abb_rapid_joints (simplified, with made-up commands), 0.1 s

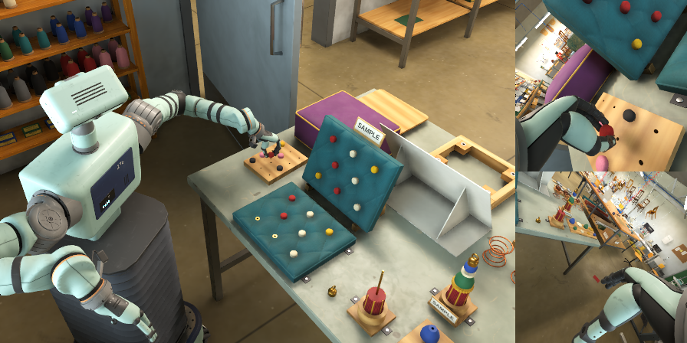R joints 55 120 -35 130 113 -66 61, 403 -354 312, 0 0 -100, 100 0 0, 81, tips 13 -10 103, 18 89 104, 3 90 105. L joints -17 62 21 117 61 -91 86, 352 549 73, 0 0 -100, -68 -73 0, 18, tips 13 -24 104, 18 -55 105, 3 -55 105. Torso joints 241. Base. Camera 863 -737 1255, -30 67 -68, 92 40 -1
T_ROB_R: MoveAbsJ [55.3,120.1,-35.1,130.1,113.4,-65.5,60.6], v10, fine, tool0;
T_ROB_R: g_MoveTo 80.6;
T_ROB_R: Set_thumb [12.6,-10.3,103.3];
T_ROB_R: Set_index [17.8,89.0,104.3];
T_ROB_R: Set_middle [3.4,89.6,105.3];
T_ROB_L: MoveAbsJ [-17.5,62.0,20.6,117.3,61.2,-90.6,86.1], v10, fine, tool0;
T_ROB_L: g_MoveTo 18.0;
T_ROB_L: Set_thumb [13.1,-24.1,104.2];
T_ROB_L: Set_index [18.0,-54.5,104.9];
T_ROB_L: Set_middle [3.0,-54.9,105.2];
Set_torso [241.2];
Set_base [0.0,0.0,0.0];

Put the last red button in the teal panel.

T_ROB_R: MoveAbsJ [55.2,119.9,-35.1,130.0,113.3,-65.6,60.6], v10, fine, tool0;
T_ROB_L: MoveAbsJ [-14.6,64.6,18.9,121.0,64.8,-94.5,88.7], v200, fine, tool0;
T_ROB_L: g_MoveTo 3.0;
T_ROB_L: Set_thumb [13.2,-30.7,102.5];
T_ROB_L: Set_index [17.8,-50.6,103.9];
T_ROB_L: Set_middle [3.4,-52.0,104.1];
Set_base [0.0,-0.1,0.0];
